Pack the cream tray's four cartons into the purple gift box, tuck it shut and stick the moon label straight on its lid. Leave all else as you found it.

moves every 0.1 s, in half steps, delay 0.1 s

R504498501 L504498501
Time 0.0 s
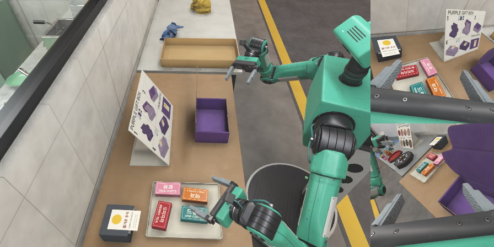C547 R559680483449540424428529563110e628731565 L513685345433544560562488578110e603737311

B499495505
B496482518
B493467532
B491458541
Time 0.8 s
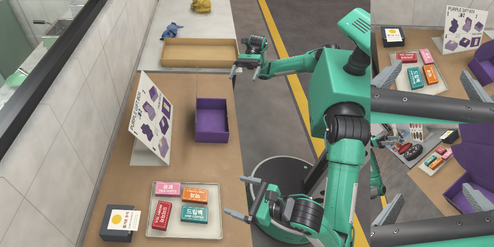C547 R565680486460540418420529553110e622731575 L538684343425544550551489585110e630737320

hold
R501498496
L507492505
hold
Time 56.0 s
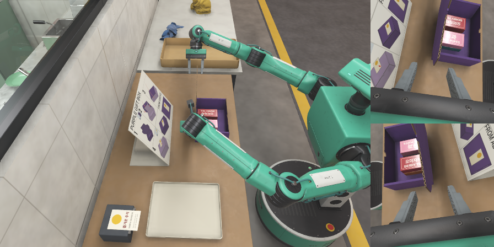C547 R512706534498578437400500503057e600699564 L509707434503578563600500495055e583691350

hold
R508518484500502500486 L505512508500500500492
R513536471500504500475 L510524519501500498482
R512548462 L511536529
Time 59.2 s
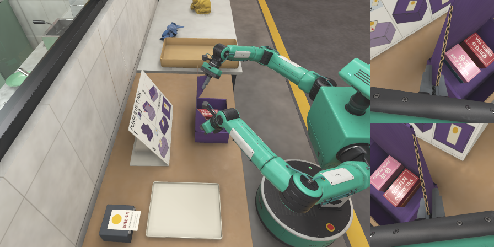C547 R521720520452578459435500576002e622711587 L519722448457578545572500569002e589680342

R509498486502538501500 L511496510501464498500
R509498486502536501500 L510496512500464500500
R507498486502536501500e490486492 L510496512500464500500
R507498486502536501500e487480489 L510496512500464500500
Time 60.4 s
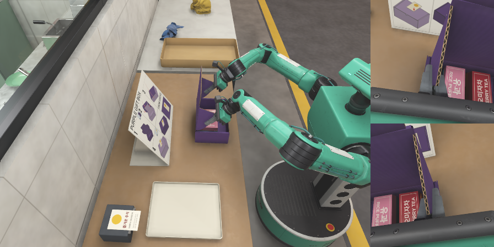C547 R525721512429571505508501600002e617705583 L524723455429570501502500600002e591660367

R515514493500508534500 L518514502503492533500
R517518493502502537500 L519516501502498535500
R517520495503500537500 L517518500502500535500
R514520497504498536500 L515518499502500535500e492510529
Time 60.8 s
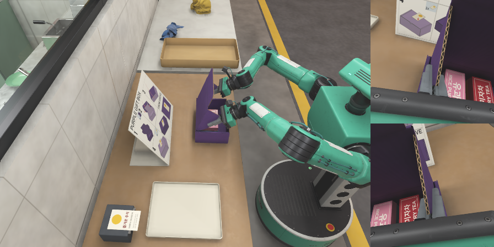C547 R528724511415551509513504599002e620710585 L527726456414551499497497600002e591659373

R514520497503498533500 L513518500501500532500
R511516498503500527500 L510514502499502525500
R508512496502500518500 L508510501500502517500
hold
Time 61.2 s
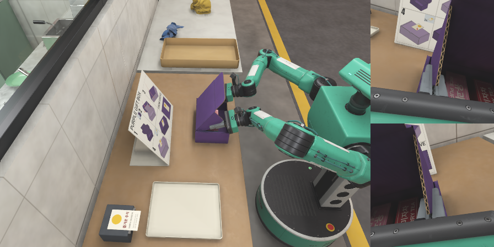C547 R530728511405531510512505599002e624717588 L529730456405531499498495600002e590661378

hold
R501502496
hold
R501502496500498500522
hold
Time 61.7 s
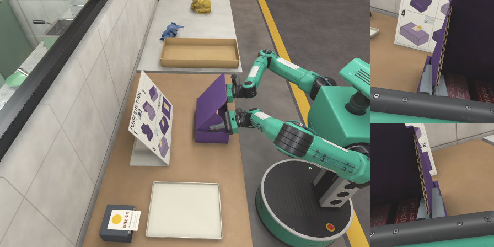C547 R531728511405529510512505599002e624719589 L529730456404529499498495600002e589662379

hold
L503500499500500500500
R504498499
R524490498
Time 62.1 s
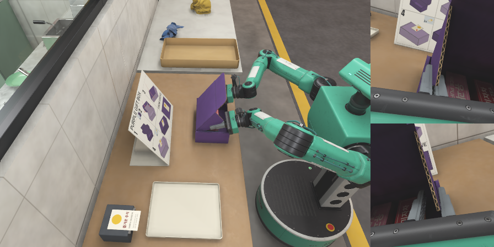C547 R531729511405529509511506599025e624719589 L529730456404529500498495600002e589662379

R548482498e517488512
R566470505503496499500e533478520
R569462514506490496506e557474538
R550458527507478492500
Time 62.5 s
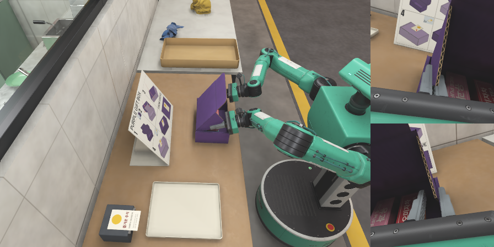C547 R539726511405530508510505599024e628716592 L529730456404529500498495600002e589662379

R528456536509470488510
R515456542509466486500
R508454541509464486505
R505450540510464489500
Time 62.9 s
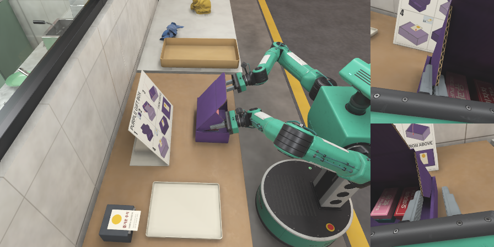C547 R546719517407536495494500600037e646711600 L530730456404529500499495600002e589662379

R498450535510466489507
R488450521509466488500
R478450509509464488509
R470452500510464489500
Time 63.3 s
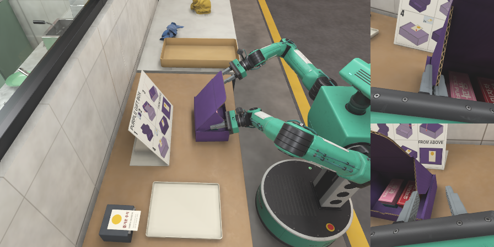C547 R546708525415546473466494594049e655708603 L530730456404529500498496600002e589662379

R463452495511464487509
R459450489511464487500
R460450488510464489509e434472472
R462452486510464489500
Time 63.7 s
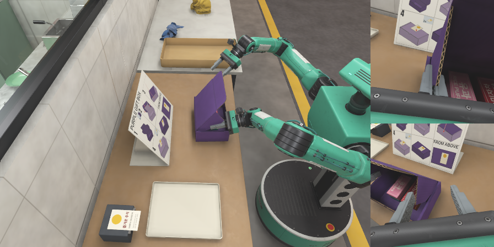C547 R538698525430556456442492581067e645704599 L530730456404529500498496600002e589662379

R465456485509466488509
R468464476509466488500
R475470470510466489500
R481476459510464489500
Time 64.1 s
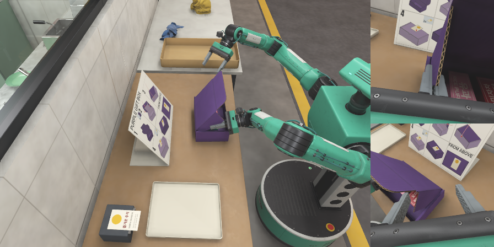C547 R530689522448564444423493564085e631698592 L530730456404529500498496600002e589661379

R487482453510466489500
R493492444511466487500
R499496438511466487500
R504502431510464489500
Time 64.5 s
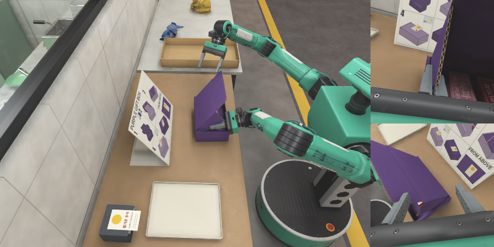C547 R527686513469572438409496542085e617693581 L530730456404529500498496600002e589661379

R507506428510466489500
R509508429510466489500
R511510434509468488500e455482437
R525518449507476492500
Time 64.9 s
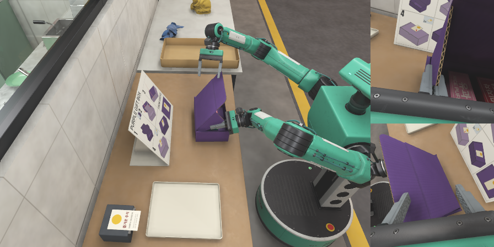C547 R528687499491579439401502517085e605690568 L530730456404529500498496600002e589661379

R539528468504486495500
R546542485
R543556492500498500497
R529570498
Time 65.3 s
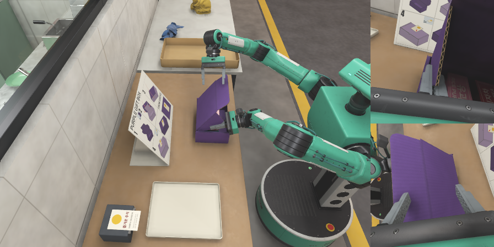C547 R533692492502581441400506505085e604691567 L530730456404528500499495600002e589662379

R511574498501500503469
R501564498501500509500
R492548499502500518477 L502498501
R490532498503500527500
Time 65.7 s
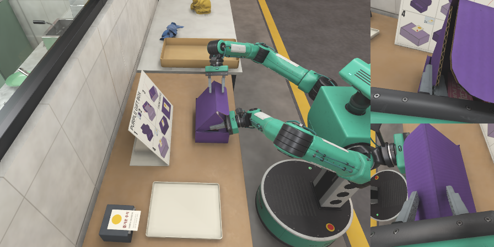C547 R538705491500580441400504505052e607698573 L529730456404528499498496600002e589662379

R490530498505500534490
R488524498503502537490
R481528499503502537490
R477530500504502536490e522514523
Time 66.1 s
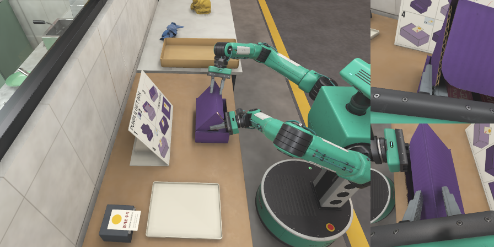C547 R537706491482579441402481505036e612701578 L529731456404527499497496600002e589663380

R477530500506502536490
R479530499507502528490
R480532497504502518490
R482530498504504512500
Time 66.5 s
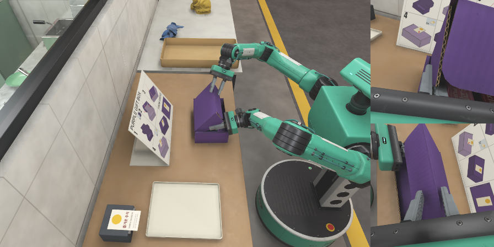C547 R535706492466573442408460504033e616702582 L529731456404526496495496600002e588663382

hold
hold
hold
hold
hold
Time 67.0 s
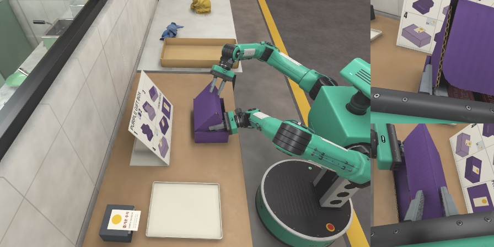C547 R535706492463573442410458504032e617702583 L528731456404527496495497600002e588663382

hold
hold
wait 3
R498520495501500498490
hold
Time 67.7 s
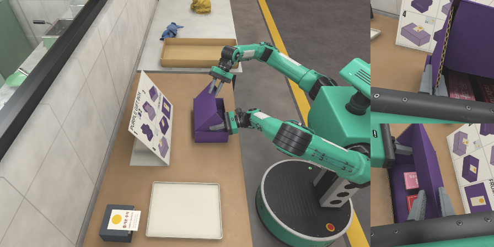C547 R533708492460572443411455505025e617703583 L529731456404528497496497600002e589662381

hold
hold
R501514496501494496500 L504494501503502497520
R501510496501488496500 L506492500
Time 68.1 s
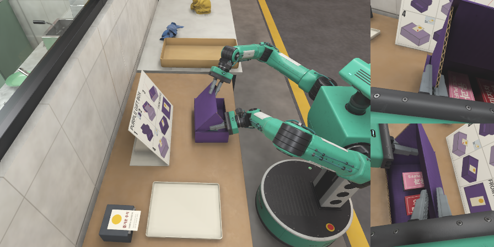C547 R533708492460571443411454505017e617703583 L529731456404528498497497600002e589662380

R501506498501490498500 L527492497
L550488492e512482491
L572476484500502500500e522468487
L577466470496504501500e530460475
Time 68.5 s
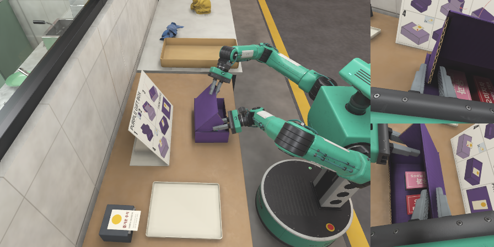C547 R533709492464572440411455499016e617704582 L535729456404529499498496600022e590660379

L553462443484508498500e537456445
R501504498502500501503 L518464415472512496500e545456416
R511516500502502507500 L486470397467512497500e546466402
R525526503502502513505 L472478396467512498500e546478404
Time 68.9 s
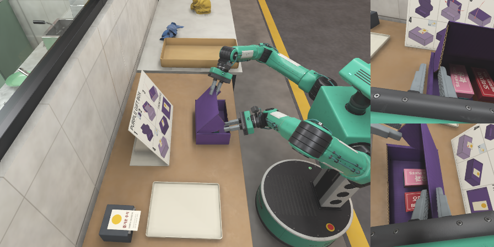C547 R533709491464572440411455499020e616704582 L545722446405530502504506600023e598650368

R537538503501502515500 L458490410469512497503e533496414
R543544505501500515505 L448500420471512498505e512528409
R543550505502500513500 L442508426471512498500e492564399
R538552501500500511500 L439514427471512498500e487584395
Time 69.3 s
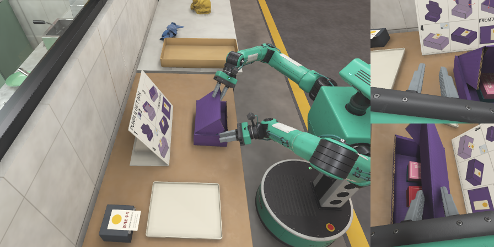C547 R540716491457568440416446499032e624708588 L537719427405532504514528595027e605650349

R532550499501502509500 L441514428473512499500e494582406
R528544499501500503506 L441512428473512499504e503572420
R521528501500500487500 L442512430473512499500e506570430
R512514502499500472500 L442512430473512499500e511560440
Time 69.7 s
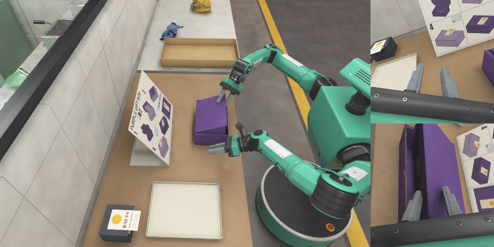C547 R546725491452565441420440499039e631712593 L524722412406535505522547586031e604665329

R508504501500500464500 L440512429473512499500e512552449
R506502500501500462506 L440510429473512499505e513542458
R509502499500500464500 L442510430473512499500e510538465
R509502499502500465500 L442512430473512499500e509538469
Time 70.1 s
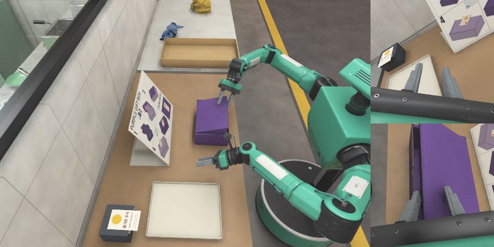C547 R548727492468574440409459499045e627711590 L511725398407537506530562573036e607676318

R509506499503500463500 L442510430474512497500e505542474
R509508499501500462505 L442510430474512497504e504528482
R509512499500502466500 L442510430473512499500e502520490
R509514499500500470500 L442510432473514499500e498518495
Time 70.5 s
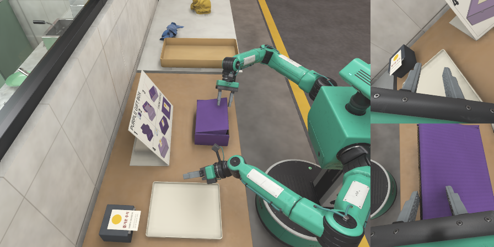C547 R549728492488580441401484499050e621709586 L498727384409540506537574556040e609683312

R508518501501500479500 L442510430473512499500e495522496
R506520500501500485500 L442510430473512499504e490516503
R504524499501500492500 L442510430473512499500e487514508
R504524499500500494500 L442510432473512499500e483512513
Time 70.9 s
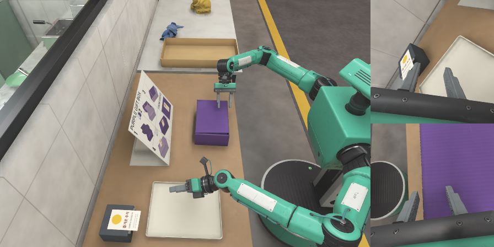C547 R550732491500581441400500499050e618710584 L485730369410543507542583537044e608687311

R504516501499500496500 L442508432473512499500e479514516
R504506501 L444508433473512499505e476516519
R503490510 L442510430473512499500e471522521
R499470521501500498497 L444510433473512499500e469518527
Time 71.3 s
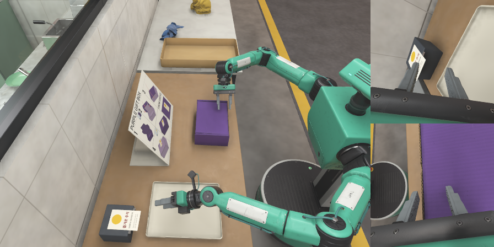C547 R550734491502580441400502499050e618711584 L474732357411545506545587519049e605689314

R487444536498500499500 L454506445477510500500e471518526
R475430546494502500494 L470502459483506500500e479524518
R457432553487502502500 L486500480489502500500
R443442556482502502494 L496498492
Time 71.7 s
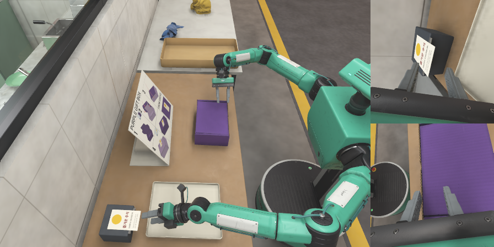C547 R548724498503579439400503500041e618708584 L462735344412547505547588499049e600693318

R435448557480502503500
R435450555480504503495
R437450551480504503500
R442454549482504504500
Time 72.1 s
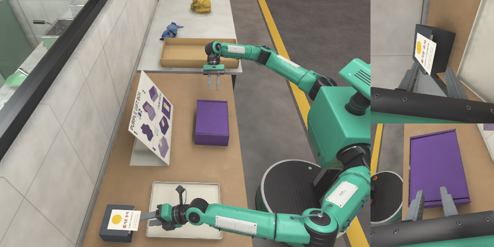C547 R535713510500570429400502501030e616708582 L461735343412547504547588497049e600694318

R454464539486502503500
R470474525491502501500
R485484512496502501500
R497494503499502502497
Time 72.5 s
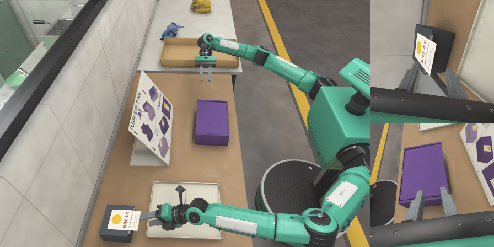C547 R525706518498562422400500502030e611706577 L461735343412547504547588497049e600694318

hold
R502500501500500500500
R502498501
hold
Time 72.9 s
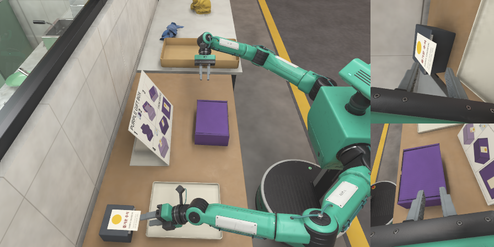C547 R524705519498562421400500503027e611706577 L461735343412547504547588497049e600694318

hold
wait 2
L503500503
hold
hold
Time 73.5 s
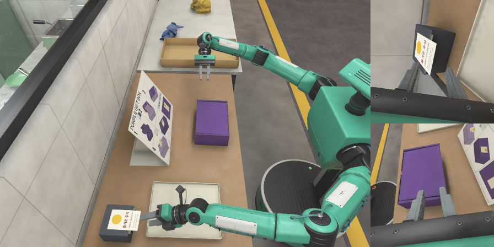C547 R524705519498562421400500503027e610706577 L461735343412547504547588497049e600694318

L504498499
hold
L502498501
L488500504500502500500
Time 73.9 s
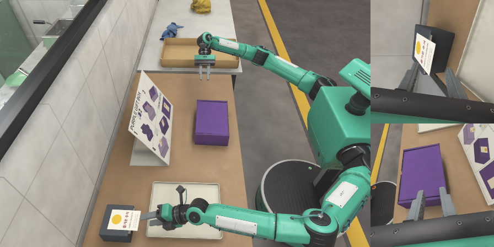C547 R524705519498562421400500503027e610706577 L461735343412547504547588497049e600694318

L472502507
L463506508
L463506508500500500497
L469506504
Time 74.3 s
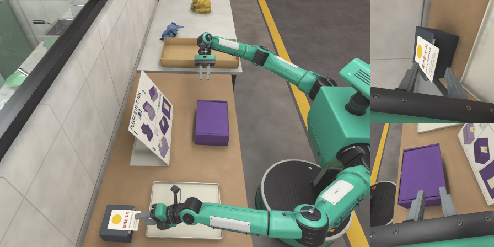C547 R524705519498562421400500503027e611706577 L455736344412547505547588497049e595696323

L476502502
L487502500
hold
hold
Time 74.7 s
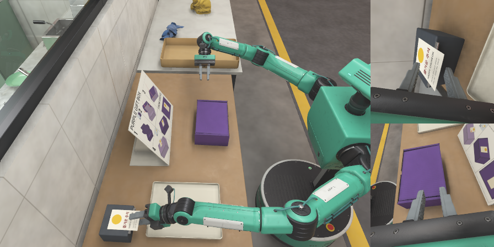C547 R524705519498562421400500503027e611706577 L450737345412548505547588497046e591700328

L504496501499500502460
L504498501500500500460
L504498499500500500475
L504498499
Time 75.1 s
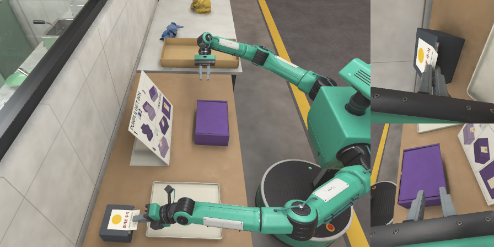C547 R524705519498562421400500503027e611706577 L450736345412546506546589497001e591700328

L506504500
L504486501
L500462500
L496432501
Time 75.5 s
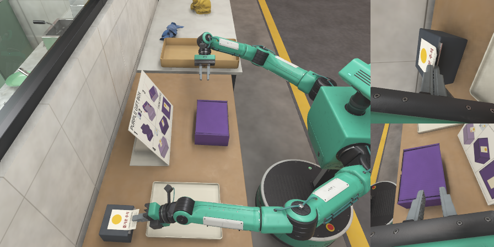C547 R524705519498562421400500503027e611706577 L449735345412547506547588497000e591700329

L493416502
L500404513
L515406523
L548432539e529440479
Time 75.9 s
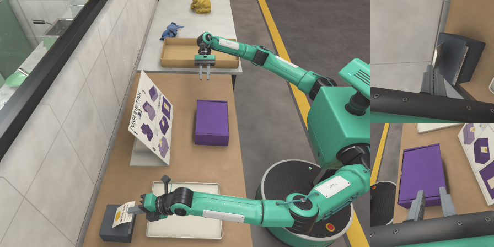C547 R524705519498562421400500503027e611706577 L448718346412547506547588497000e590695332

L580468550
L597492556
L600500560
L599502561503502499500
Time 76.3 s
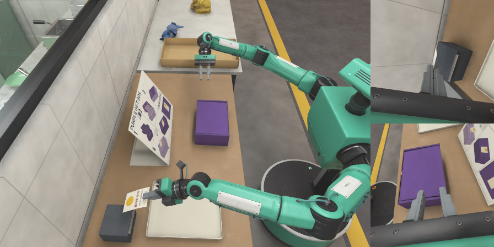C547 R524705519498562421400500503027e611706577 L464711356412547505546588497000e600682323

L599502561
L600502560
L599500561e532488476
L596500565
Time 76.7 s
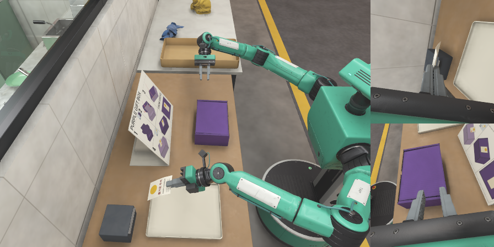C547 R524705519498562421400500503027e610706577 L485711368412547506546589497000e610678314

L592500569
L585502576
L579500582e495482513
L569502591e483476528
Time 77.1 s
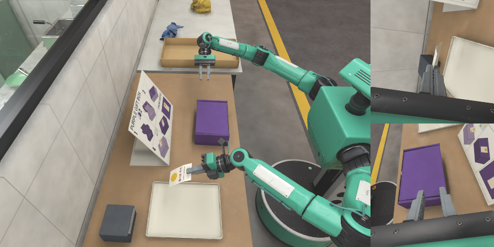C547 R524705519498562421400500503027e610706577 L503711382412546506546589497000e615676310

L563502597e472474541
L552502602e461476554
L545498606e455474565
L538500607e452474574
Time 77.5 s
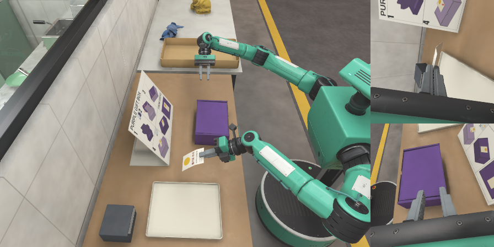C547 R524705519498562421400500503027e610706577 L515712402412546506546589497000e611671318

L535500608e454474581
L533502608e453476587
L535502608e456478591
L533500608e460480594
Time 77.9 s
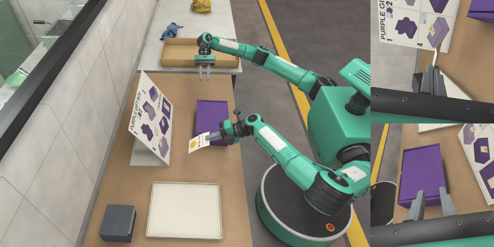C547 R524705519498562421400500503027e610706577 L522712425412546506546589497000e602665334

L533500608e465484598
L533498608e468486599
L535500608e473490603
L534500606e478492603
